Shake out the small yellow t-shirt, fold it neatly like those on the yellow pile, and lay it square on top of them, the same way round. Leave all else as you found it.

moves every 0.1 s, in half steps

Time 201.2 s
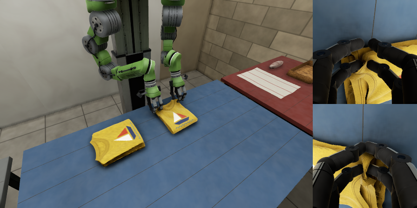C543 R504645396521593469448537577000t518496647i518505648m482508645r482492645e429614451 L541644420521593469551463423004t518511646i518492645m482490645r482510645e524616511

Lt500498500i500502500m500502500r500498500
Lt500490496i500512495m500514494r500486494
Lt500499501i500499502m500497501r500503501
Lt500498501i500500502
Lt500498501i500501502
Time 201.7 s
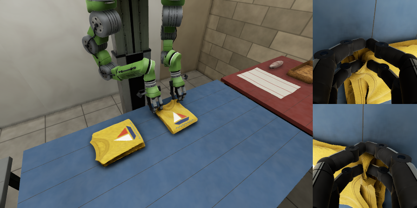C543 R504645396521593469448537577000t518496647i518505648m482508645r482492645e429614451 L541644420521593469551463423000t518508646i518494646m482489646r482511646e524616511

Lt500496501i500503501
Lt500495500i500505500
Lt500493499i500506499
Lt500491495i500512494m500510496r500490496
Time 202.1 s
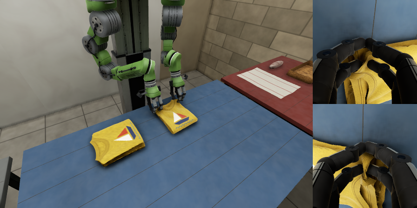C543 R504645396521593469448537577000t518496647i518505648m482508645r482492645e429614451 L541644420521593469551463423000t518506648i518494648m482489646r482511646e524616511

Lt500480488i500528483m500525487r500474487
Lt500471480i500540469m500536476r500464476
Lt500469479i500542467m500537474r500463474
Lt500470480i500541468
hold
R502500498 L502498498
R505490494 L505490493
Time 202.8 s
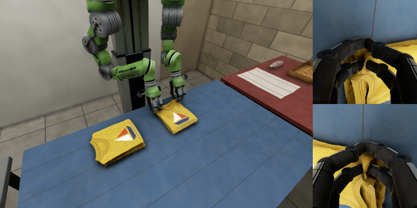C543 R505645396521593469448537577000t518496647i518505648m482508645r482492645e429614451 L541644420521593469551463423000t518504646i518495647m482492645r482508645e524616511

R507478489502502502500 L508482487502500502500
R510470483 L510476485504500502500
R512468483502500502500 L512472483
R510470485504500502500 L510474485502500502500
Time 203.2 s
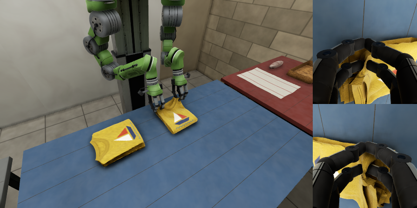C543 R507639393520593470448536578000t518496647i518505648m482508645r482492645e434612448 L543639417520593470552464422000t518504646i518495647m482492645r482508645e524615504

R507478489 L507480489502500502500
R503488492 L505492494502500500500
L502500498
hold
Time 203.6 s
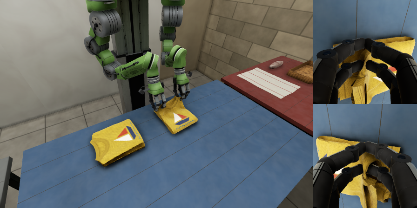C543 R507636391519594472448534578000t518496647i518505648m482508645r482492645e437611446 L544636415519594472552466422000t518504646i518495647m482492645r482508645e524613501

hold
R504492496502500500500 L503490494502500502500
R509480489504500502500 L507478489504500502500
R512470483506500505500 L512472485506500503500
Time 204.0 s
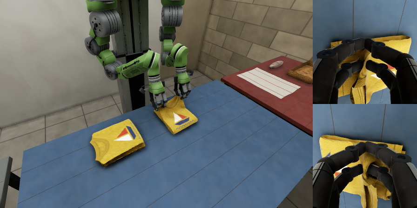C543 R509633390518595473447532579000t518496647i518505648m482508645r482492645e440610445 L545633414518595473552468421000t518504646i518495647m482492645r482508645e525612498

R512470483507500505500 L512470481507500505500
R512466481506500503500m500463474 L512466479506500505500
R512464479506500503500 L514464480506500503500
R515462478504500502500e520484486 L514462480504500502500e508458467
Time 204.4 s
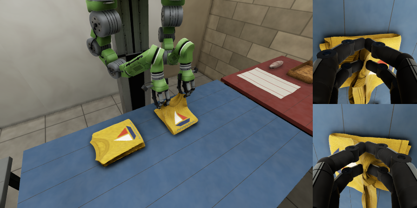C543 R511625385515596478447527580000t518496647i518505648m482508645r482492645e447604439 L548625409515596478553473420000t518504646i518495647m482492645r482508645e526606489

R517460476502500502500 L517460476502500502500
R520456470504500502500 L520458470502500502500
R520454466 L520456468
R518458470 L518456470502500500500
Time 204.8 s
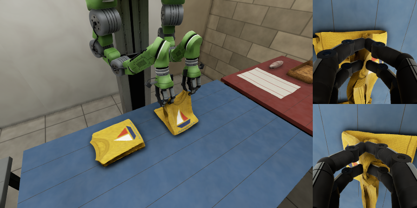C543 R516615379514597480446525581000t518496647i518505648m482508645r482492645e455596433 L552616403513597479554475419000t518504646i518495647m482492645r482508645e528597480

R512470481500500502500 L512470481
R498494504498500500500 L498494504498500498500
R485516526494500497500 L483516526494500497500
R476530537493500495500 L474530537493500495500
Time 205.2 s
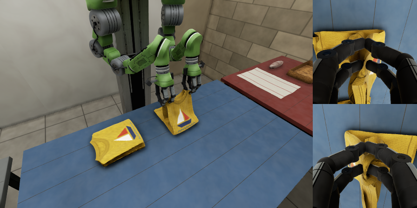C543 R515615380515596477447527580000t518496647i518505648m482508645r482492645e455595433 L551615404515596478553473420000t518504646i518495647m482492645r482508645e528596480

R473536539493500495500 L473536539493500495500
R476542535494500495500 L476542535494500495500
R480542532494500495500 L480542532494500497500
R481542528494500497500 L481542528494500497500
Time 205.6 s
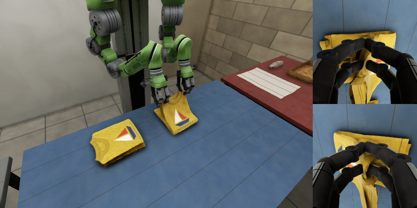C543 R510623388518594473448533579000t518496647i518505648m482508645r482492645e446604441 L546623412518594473552467421000t518504646i518495647m482492645r482508645e526605492

R481540528494500497500 L483540528494500495500
R483538528494500495500 L483538526494500495500
R483536526 L483536526494500497500
R483534524496502498500 L483534524496500498500
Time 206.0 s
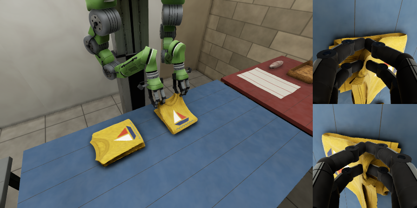C543 R507630393520593470448537577000t518496647i518505648m482508645r482492645e437610446 L543630417520593469551463423000t518504646i518495647m482492645r482508645e524610503

R485532522494502497500 L486532520496500498500
R488530521494500497500 L488530519496502498500
R488524515496500498500 L490524515496502498500
R493516509 L493516509
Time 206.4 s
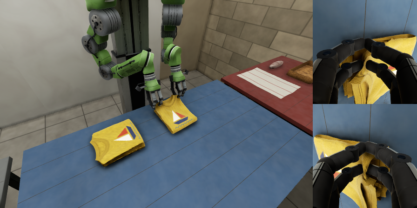C543 R504636397522591466450541576000t518496647i518505648m482508645r482492645e429613450 L540636421522591466550459423000t518504646i518495647m482492645r482508645e525612511

hold
R500502500
hold
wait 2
R495502506 L497502506
